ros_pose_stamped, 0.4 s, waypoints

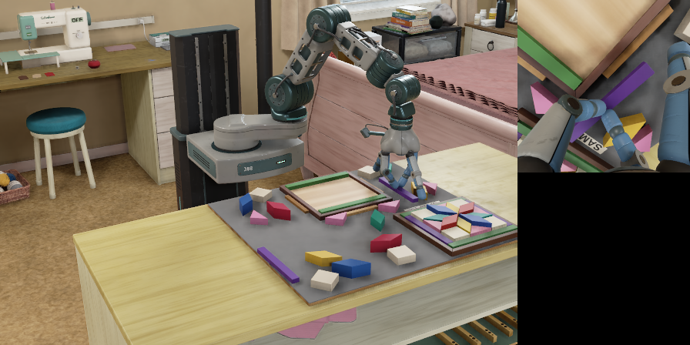R 503 285 54, 0 0 -100, 4 100 0, 0, tips 0 -9 157, 108 0 150, 0 9 158, -108 0 151. Base. Camera 1927 -815 825, -83 40 -38, 44 90 -3
pose: {position: {x: 0.5029, y: 0.2854, z: 0.0538}, orientation: {x: 0.020, y: 1.000, z: -0.001, w: 0.001}}
gripper: {position: 0.0000}
thumb: {thumb_x: 0.0000, thumb_y: -0.0092, thumb_z: 0.1572}
index: {index_x: 0.1083, index_y: 0.0000, index_z: 0.1503}
middle: {middle_x: 0.0000, middle_y: 0.0091, middle_z: 0.1577}
ring: {ring_x: -0.1080, ring_y: 0.0000, ring_z: 0.1507}
base: {forward: 0.0000, left: 0.0000, turn_left: 0.000}

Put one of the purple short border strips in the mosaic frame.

pose: {position: {x: 0.4706, y: 0.2653, z: 0.0828}, orientation: {x: 0.012, y: 1.000, z: 0.001, w: 0.008}}
thumb: {thumb_x: 0.0000, thumb_y: -0.0042, thumb_z: 0.1542}
index: {index_x: 0.1015, index_y: 0.0000, index_z: 0.1536}
middle: {middle_x: 0.0000, middle_y: 0.0000, middle_z: 0.1527}
ring: {ring_x: -0.1035, ring_y: 0.0000, ring_z: 0.1527}
base: {forward: 0.0001, left: 0.0000, turn_left: 0.000}
